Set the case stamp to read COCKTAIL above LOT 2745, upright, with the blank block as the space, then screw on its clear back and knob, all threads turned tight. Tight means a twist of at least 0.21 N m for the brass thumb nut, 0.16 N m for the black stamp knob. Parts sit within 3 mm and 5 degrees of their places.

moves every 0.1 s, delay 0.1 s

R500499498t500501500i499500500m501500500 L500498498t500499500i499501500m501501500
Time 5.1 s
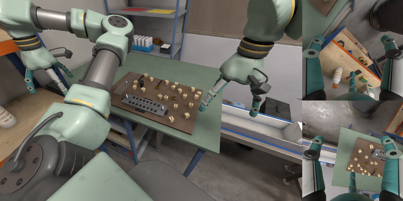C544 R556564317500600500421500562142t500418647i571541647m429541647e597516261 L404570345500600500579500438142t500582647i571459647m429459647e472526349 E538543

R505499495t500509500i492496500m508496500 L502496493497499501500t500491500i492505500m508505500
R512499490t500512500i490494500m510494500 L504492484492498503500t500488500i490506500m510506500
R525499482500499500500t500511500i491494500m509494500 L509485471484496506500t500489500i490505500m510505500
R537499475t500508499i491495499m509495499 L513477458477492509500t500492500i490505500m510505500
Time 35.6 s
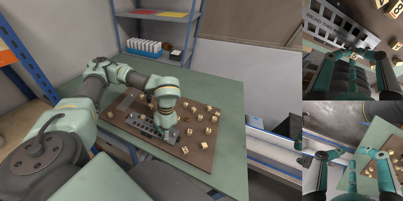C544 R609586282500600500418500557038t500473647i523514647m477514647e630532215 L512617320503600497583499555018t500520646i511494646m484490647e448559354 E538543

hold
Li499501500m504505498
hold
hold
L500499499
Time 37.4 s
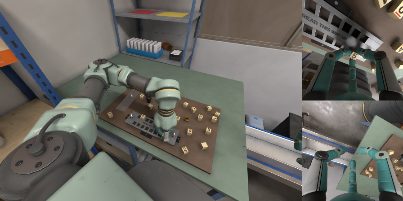C544 R609586282500600500418500557038t500473647i523514647m477514647e630532215 L513620320502600496584500555019t500520646i511494647m484490647e449561354 E538543

Lt500499500i499500500m501501500
Lt500501500i501500500m499500500
L499498499t500502500i502499500m498499500
L499496499t500503500i504498500m497498500
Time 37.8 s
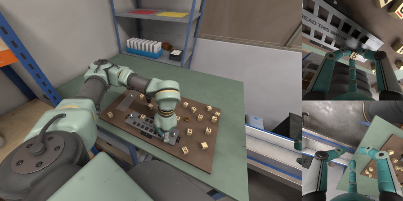C544 R609586282500600500418500557038t500473647i523514647m477514647e630532215 L513621320502600496584500555021t500522647i512494647m483489647e449562354 E538543

L499488499t500504500i504497500m496498500
L500479500501501499500t500504500i509494500m496498500
L501473503501508499500t500502500i508495500
L503473507501517499500t500501500i507496500m498499500
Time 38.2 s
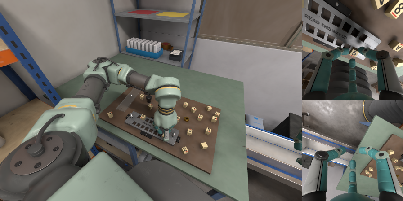C544 R609586282500600500418500557038t500473647i523514647m477514647e630532215 L513615320503600497585499553033t500526647i519489647m479487647e449558354 E538543

L506480514501531500500t500501500i504497500m498499500
L508489520502543500500
L510496524502553499500t500501500
L511498527502558499500i501500500
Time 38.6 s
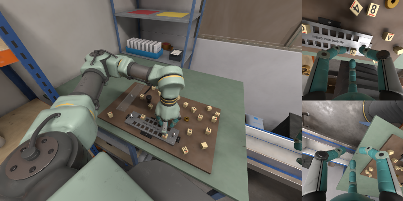C544 R609586282500600500418500557038t500473647i523514647m477514647e630532215 L516611328502600497600498501038t500527647i523486647m477486647e449551354 E538543

L511499528502561499500
L511499529503562499500
L511499528503562499500
L511498528502562500500
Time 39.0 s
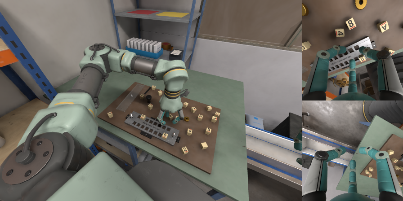C544 R609586282500600500418500557038t500473647i523514647m477514647e630532215 L520611337501600498581498441038t500527647i524487647m477486647e451546354 E538543

L510498527502560500500
L510499525502555500500
L508500520501545500500
L505502515501534500500
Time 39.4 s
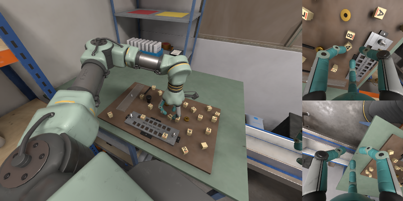C544 R609586282500600500418500557038t500473647i523514647m477514647e630532215 L523611346500600499523499403038t500527647i524487647m477486647e453542354 E538543

L503505508501520500500
L501508503
L500507500
hold
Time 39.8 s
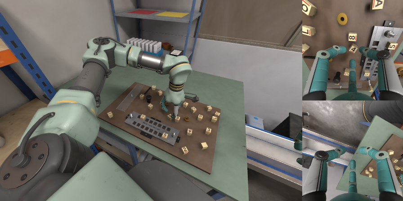C544 R609586282500600500418500557038t500473647i523514647m477514647e630532215 L524613348500600500511500401038t500527647i524487647m477486647e455542354 E538543

L499500499500500500500
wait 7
L499502499
L499506500
L499511500
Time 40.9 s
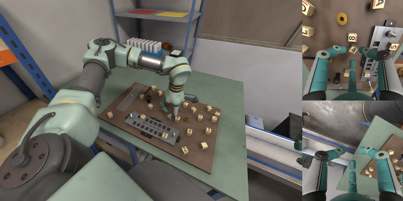C544 R609586282500600500418500557038t500473647i523514647m477514647e630532215 L524615348500600500511500401038t500527647i524487647m477486647e455543354 E538543

L499514500t500496500i496502500m504503500
L499515499t500495500m505504500
L499513499t500495500i495502500m505503500
L499509499t500495500i495503500m505503500
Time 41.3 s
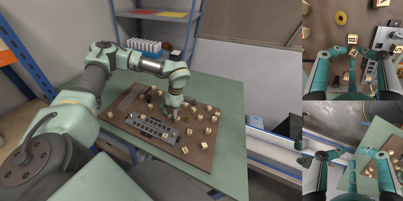C544 R609586282500600500418500557038t500473647i523514647m477514647e630532215 L524619348500600500510500401031t500523647i521488647m480489647e455546354 E538543

Lt500495500i496503500m505503500
Lt500499500i496503500m503502500
Li495503500m501501499
Li495503500
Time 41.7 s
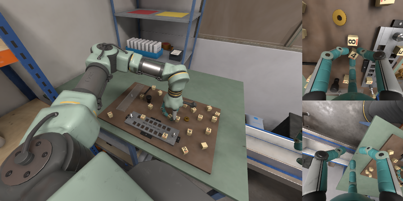C544 R609586282500600500418500557038t500473647i523514647m477514647e630532215 L524621348500600500511500401023t500520647i516491647m483489648e455547354 E538543

Li495503500
Li495503500
Lt500497499i498501499m503502499
Lt500495498i496502497m506504497
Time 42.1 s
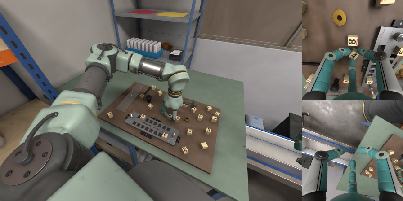C544 R609586282500600500418500557038t500473647i523514647m477514647e630532215 L524621348500600500511500401020t500521647i511494647m483490647e455547354 E538543

hold
hold
hold
hold
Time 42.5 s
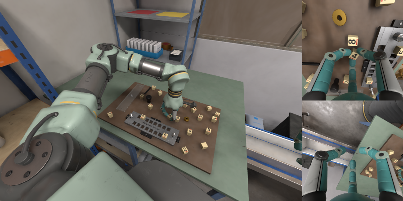C544 R609586282500600500418500557038t500473647i523514647m477514647e630532215 L524621348500600500511500401019t500520647i511494646m484490647e455547354 E538543

L500489499
L500479499
L500471499
L499472498500499500500
L497479495500492500500
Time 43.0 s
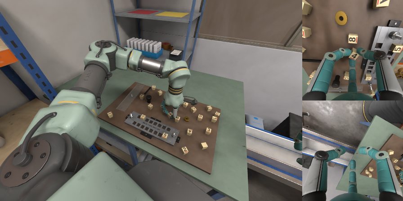C544 R609586282500600500418500557038t500473647i523514647m477514647e630532215 L524614348500600500511500401019t500520647i511494646m484490647e454542354 E538543

L494489491500483500500
L490496485500469500500
L487499480500457500500
L485499476500447499500
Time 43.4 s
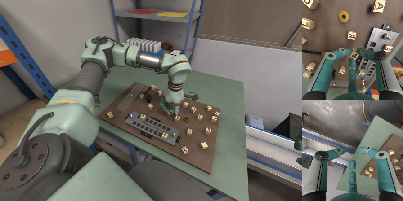C544 R609586282500600500418500557038t500473647i523514647m477514647e630532215 L522611345500600500534500406019t500520647i511494646m484490647e452542354 E538543

L483499474500442499500
L482499473499439499500
L482499472499438499500
L482499472499437500500
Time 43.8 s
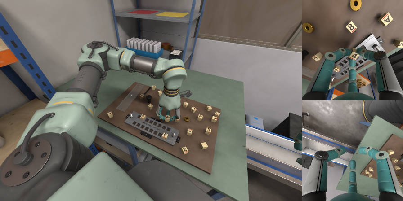C544 R609586282500600500418500557038t500473647i523514647m477514647e630532215 L516611337501600500586499449019t500520647i511494646m484490647e447547354 E538543

L482499472499437500500
L483499474499440500500
L484499476499445499500
L487499480499455500500i498502499m504504498
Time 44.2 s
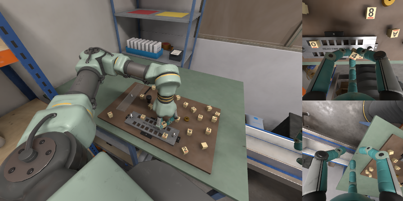C544 R609586282500600500418500557038t500473647i523514647m477514647e630532215 L510611327502600500596498527019t500520647i511494646m484490647e444552354 E538543

L490500485499466500500
L494506491499480500500
L497512495
L499515498
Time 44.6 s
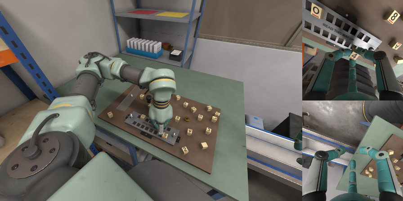C544 R609586282500600500418500557038t500473647i523514647m477514647e630532215 L507612323502600500584498554019t500520647i511494646m484490647e443556354 E538543

L499513498
L500508499
hold
hold
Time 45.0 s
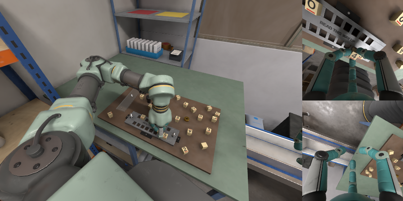C544 R609586282500600500418500557038t500473647i523514647m477514647e630532215 L507617323502600500583499555019t500520647i511494646m484490647e443558353 E538543

hold
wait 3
L500499499500499499500
L500499498500498499500
L500500498
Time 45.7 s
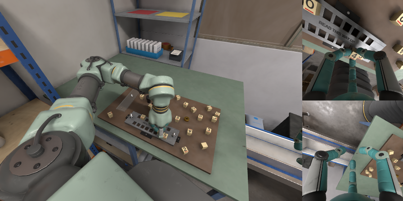C544 R609586282500600500418500557038t500473647i523514647m477514647e630532215 L508617323503600500583498556019t500520647i511494646m484490647e443559353 E538543

L500501498
L500502499i498501499m504505498
L499503499
L499505499
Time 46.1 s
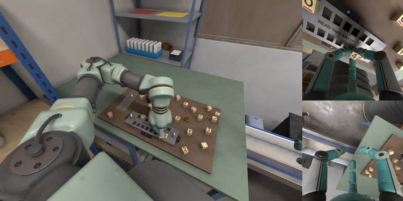C544 R609586282500600500418500557038t500473647i523514647m477514647e630532215 L508618323503600500583498556019t500520647i511494646m484490647e443559353 E538543

L499505499
L500504499
hold
hold
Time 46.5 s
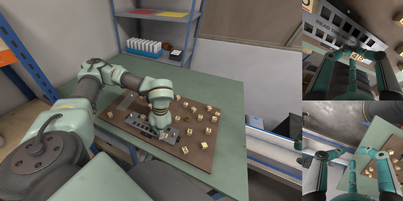C544 R609586282500600500418500557038t500473647i523514647m477514647e630532215 L508620323503600500583498556019t500520647i511494646m484490647e443560353 E538543

hold
L499501499
L499503499t500497499m503503499
L499502499t500499500i499500500m501501500
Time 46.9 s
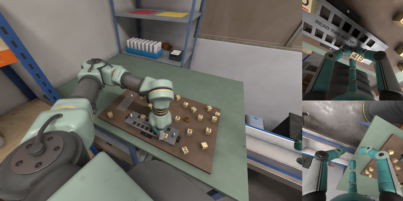C544 R609586282500600500418500557038t500473647i523514647m477514647e630532215 L508621323503600500583498556019t500520647i511494646m483490647e443561353 E538543

Lt500501500i501500500m499500500
L499498499t500502500i502499500m498499500
L499496499t500503500i503498500m497498500
L499488499t500504500i504497500m496498500
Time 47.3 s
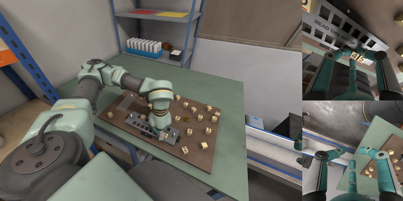C544 R609586282500600500418500557038t500473647i523514647m477514647e630532215 L507620323503600500583498556025t500523647i513493646m481489647e443561353 E538543

L501479500501499500500t500504500i509495500
L511472503501497500500t500502499
L524472507500493500500i506496500m498499499
L543480514499487500500t500501500i504497501m498499500
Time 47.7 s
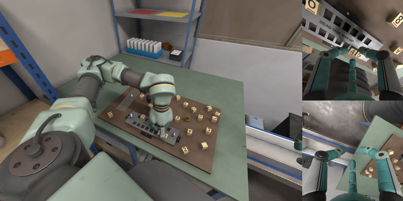C544 R610586282500600500418500557038t500473647i523514647m477514647e631532215 L512612324503600500580498561035t500526646i521488646m478487647e446556354 E538543

L559489520499483500500i503498500
R500499499 L571496525500479501500
L578498527500477501500m499500500
L582499528500475501500
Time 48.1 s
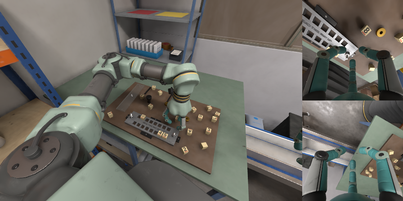C544 R609586282500600500418500557038t500473647i523514647m477514647e630532215 L537610333501600499562500578038t500527647i524486646m477487647e466555354 E538543

L583499528500475500500
L582499528501476500500
L579498528501476500500
L571498526501478500500
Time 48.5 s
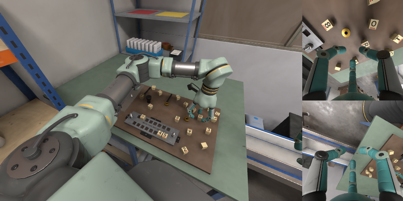C544 R609586282500600500418500557038t500473647i523514647m477514647e630532215 L565610343500600499537501593038t500527647i524486646m476487647e491555348 E538543

L562498523501481500500
L553499520502484499500
L544501516502486499500
L533503512502489499500
